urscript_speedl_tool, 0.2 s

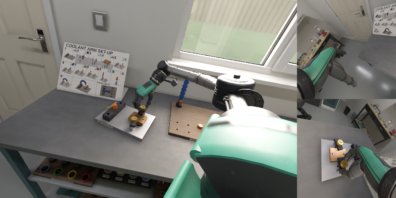R 29 403 559, -1 100 2, -85 0 -53, 33, tips 15 22 125, 24 71 126, 6 70 125, -10 40 66, -21 39 60. L -357 -1 225, 0 100 0, 80 0 -60, 96, tips 15 12 123, 21 -106 124, 4 -106 125, -13 -107 122, -28 -104 102. Base. Head -53 26. Camera 488, 8 53 84, 99 -14 0

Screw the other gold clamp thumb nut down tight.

speedl(in_tool([0.005, -0.002, 0.000, -0.01, 0.02, -2.00]), a=5) # right
rq_move(167) # right
set_thumb([0.000, 0.000, 0.000]) # right
set_index([0.000, 0.000, 0.000]) # right
set_middle([0.000, 0.000, 0.000]) # right
set_ring([0.000, 0.000, 0.000]) # right
set_little([0.000, 0.000, 0.000]) # right
speedl(in_tool([0.000, 0.000, 0.000, 0.00, 0.00, 0.00]), a=5) # left
rq_move(0) # left
set_thumb([0.000, 0.000, 0.000]) # left
set_index([0.000, 0.000, 0.000]) # left
set_middle([0.000, 0.000, 0.000]) # left
set_ring([0.000, 0.000, 0.000]) # left
set_little([0.000, 0.000, 0.000]) # left
set_base([0.000, 0.000, 0.00])
set_head([0.00, 0.00])
